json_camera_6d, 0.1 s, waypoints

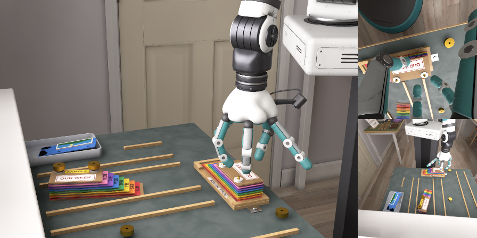R 137 80 1004, 0 94 34, -72 23 -65, 55, tips 0 -35 147, 113 -37 129, 21 29 147, -21 29 147, -112 -36 130. Base. Camera 1264, 0 -94 -34
{"arm": {"position": [0.137, 0.080, 1.004], "rotation": [0.691, 0.243, -0.681, -0.723, 0.235, -0.650], "gripper": 0.055, "thumb": [0.000, -0.035, 0.147], "index": [0.113, -0.037, 0.129], "middle": [0.021, 0.029, 0.147], "ring": [-0.021, 0.029, 0.147], "little": [-0.112, -0.036, 0.130]}, "base": [0.000, 0.000, 0.000]}

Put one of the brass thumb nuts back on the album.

{"arm": {"position": [0.167, 0.093, 0.969], "rotation": [0.975, 0.075, -0.211, -0.223, 0.334, -0.916], "gripper": 0.040, "thumb": [0.000, -0.027, 0.147], "index": [0.112, -0.037, 0.130], "middle": [0.017, 0.024, 0.147], "ring": [-0.016, 0.023, 0.147], "little": [-0.113, -0.036, 0.129]}, "base": [0.000, -0.001, 0.000]}
